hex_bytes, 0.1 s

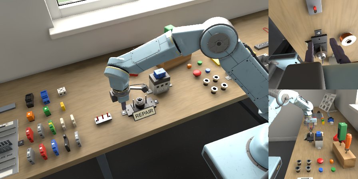R -83 658 552, 0 100 0, -38 0 92, 41. Base. Camera 727, -4 71 70, 100 6 0

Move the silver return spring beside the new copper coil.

6E47FF7AD8008008006D6800800800
